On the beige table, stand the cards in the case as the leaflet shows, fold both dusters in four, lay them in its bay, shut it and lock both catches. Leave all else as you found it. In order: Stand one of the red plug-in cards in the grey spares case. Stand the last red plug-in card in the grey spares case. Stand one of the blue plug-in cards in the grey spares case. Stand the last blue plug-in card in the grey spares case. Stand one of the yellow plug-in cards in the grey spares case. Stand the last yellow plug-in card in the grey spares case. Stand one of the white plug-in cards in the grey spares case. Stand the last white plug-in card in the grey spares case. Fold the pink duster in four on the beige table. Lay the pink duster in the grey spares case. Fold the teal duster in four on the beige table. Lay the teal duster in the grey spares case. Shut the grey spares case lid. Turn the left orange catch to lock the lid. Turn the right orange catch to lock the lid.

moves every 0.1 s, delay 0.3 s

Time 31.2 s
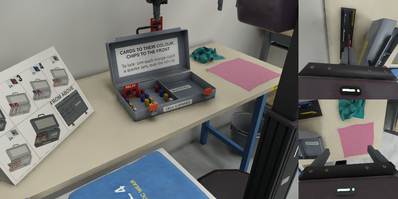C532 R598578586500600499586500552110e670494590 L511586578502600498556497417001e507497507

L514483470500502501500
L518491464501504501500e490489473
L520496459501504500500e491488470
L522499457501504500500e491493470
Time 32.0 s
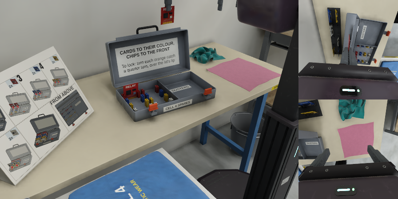C532 R598578586500600499586500552110e670494590 L525574551500600500549500413001e500484483

L492523470
L485529474
L480533476
L477535477
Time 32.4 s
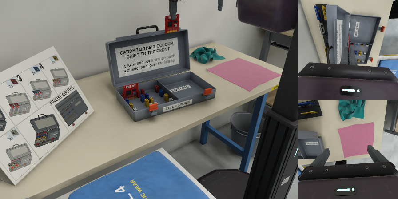C532 R598578586500600499586500552110e670494591 L525581537500600500546500411001e495489472

L476535478
L476535478e491532478
L477535478e493534478
L478535479e495533477
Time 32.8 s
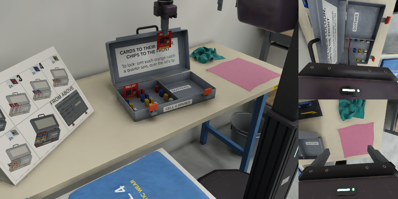C532 R598578586500600499586500552110e670494591 L515597527501600500546500411001e491499462

L481535482e498530484
L485536485e499526491
L491537492e498521498
L497537497e498517506
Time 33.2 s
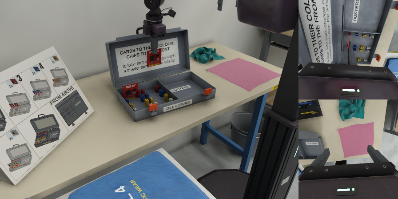C532 R598578586500600500586500552110e670494590 L505613518501600500546500411001e488514452

L501530499
L502520500
L502513500
L501509499
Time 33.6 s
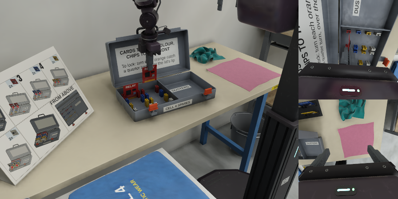C532 R598579586500600500586500552110e670495590 L502629515501600500546500411001e488522453

L501504500
hold
hold
hold
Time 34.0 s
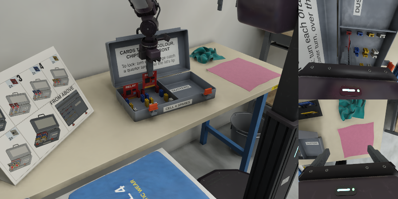C532 R598578586500600500586500552110e670494590 L502634516500600500546500411001e488524455

hold
hold
L502499500
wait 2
L502499499
hold
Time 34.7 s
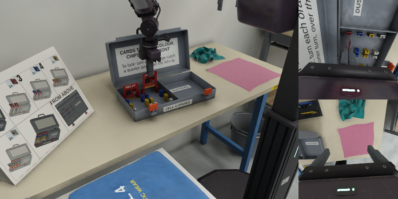C532 R598578586500600500586500552110e670494590 L502634516500600500546500411001e488524455

hold
L501500499
L501502499
L501505500
L501507500
L501508500
